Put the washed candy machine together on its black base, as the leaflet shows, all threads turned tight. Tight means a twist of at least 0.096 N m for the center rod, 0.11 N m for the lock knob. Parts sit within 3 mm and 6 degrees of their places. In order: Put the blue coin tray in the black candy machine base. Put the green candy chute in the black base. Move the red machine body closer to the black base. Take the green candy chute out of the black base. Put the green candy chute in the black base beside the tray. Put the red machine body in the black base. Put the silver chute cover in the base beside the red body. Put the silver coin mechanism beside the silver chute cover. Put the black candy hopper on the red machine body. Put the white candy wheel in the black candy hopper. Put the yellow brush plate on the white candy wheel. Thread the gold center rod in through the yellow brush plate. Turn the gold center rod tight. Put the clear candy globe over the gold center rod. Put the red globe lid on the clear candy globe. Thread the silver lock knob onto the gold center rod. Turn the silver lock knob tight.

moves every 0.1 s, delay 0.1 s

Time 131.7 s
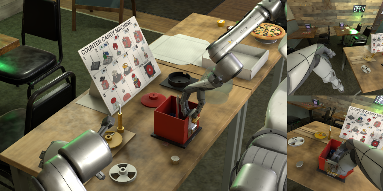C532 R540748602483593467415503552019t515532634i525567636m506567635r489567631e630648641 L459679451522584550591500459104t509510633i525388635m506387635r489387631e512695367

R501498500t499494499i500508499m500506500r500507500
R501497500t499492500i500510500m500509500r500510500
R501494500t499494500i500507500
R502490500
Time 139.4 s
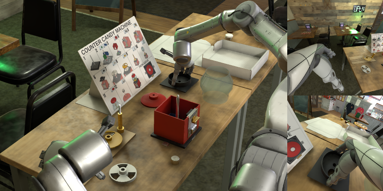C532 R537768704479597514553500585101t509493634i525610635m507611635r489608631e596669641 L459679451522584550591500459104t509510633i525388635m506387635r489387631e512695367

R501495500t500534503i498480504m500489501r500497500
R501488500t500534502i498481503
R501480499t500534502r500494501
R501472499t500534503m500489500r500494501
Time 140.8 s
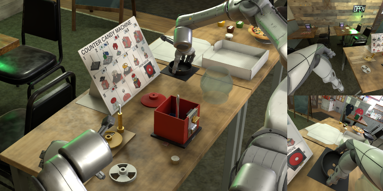C532 R537753704478597514553500585099t509494634i525609636m507610635r489607631e601660641 L459679451522584550591500459104t509510633i525388635m506387635r489387631e512695367

R501491497t499533502
R501481494500497500500t499533502r501495501
R500470490500495500500t499533502
R500462484500492500500t499534503
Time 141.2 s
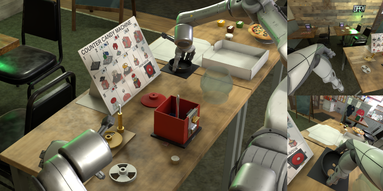C532 R537748702478597513550500587099t509494634i525609636m507610635r489607631e603657641 L459679451522584550591500459104t509510633i525388635m506387635r489387631e512695367

R499458477500490500500t499534503e520472496
R499459472500487500500t499534503e522472495
R497463466499483499500t499534503i498483503
R497469461499481499500t499534503
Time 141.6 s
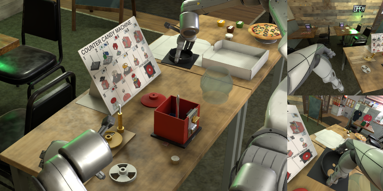C532 R536730692476597510535499594100t509493634i525609636m507610635r489607631e613645639 L459679451522584550591500459104t509510633i525388635m506387635r489387631e512695367

R497473458499480500500t499534503
R497477455499478500500t499534503
R496480453499477499500t499534502
R496484451499476499500t499534502
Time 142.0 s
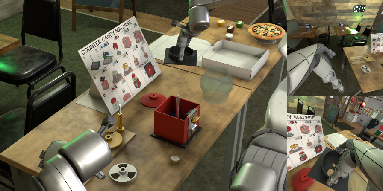C532 R534720673475597502504499600100t509493634i525609636m507610635r489607631e625638638 L459679451522584550591500459104t509510633i525388635m506387635r489387631e512695367

R495488449499475499500t499534502e517494496
R495492448499475500500t499533502i498482503e513495496
R495494447499474500500t498533502
R496497446499474499500t498533502
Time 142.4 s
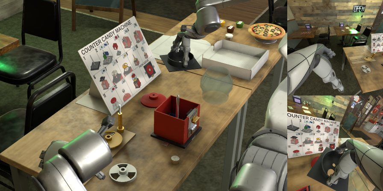C532 R532715648477597492464499593099t509494634i525609636m507610635r489607631e635636636 L459679451522584550591500459104t509510633i525388635m506387635r489387631e512695367

R496498447499474499500t498533502
R495499448499475500500t498533502
R495500449499475500500t498533502e496497499
R495501451500476500500t498533502
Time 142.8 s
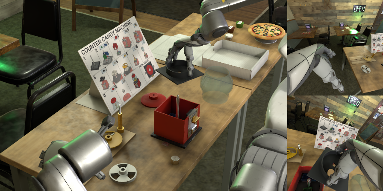C532 R531715628482597486436499577099t509494634i525609636m507610635r489607631e636636635 L459679451522584550591500459104t509510633i525388635m506387635r489387631e512695367

R496503455500478500500t498533502
R497507464499483500500t498533502
R498511474499488500500t498533502
R499512484499492500500t498533502
